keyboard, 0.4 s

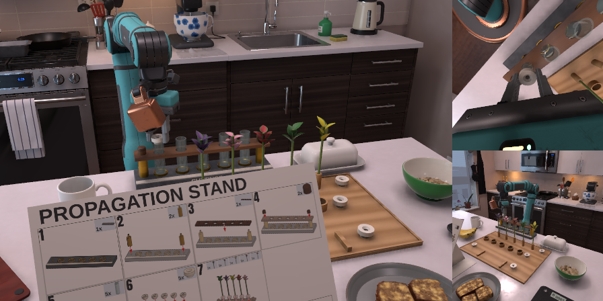R -178 453 1064, 0 100 1, 97 0 -26, 33. Camera 582, 0 42 91, 100 1 0

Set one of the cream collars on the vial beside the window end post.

> z10
